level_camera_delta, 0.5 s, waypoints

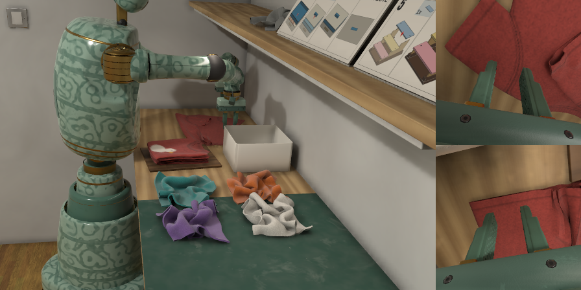R 81 610 1884, 0 100 0, -97 0 -22, 30. L 72 610 2203, 0 100 0, -98 0 -22, 30. Base. Camera 693, 2 35 94, 100 -5 0

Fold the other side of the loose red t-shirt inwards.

R500500500 L500500500 B534474511
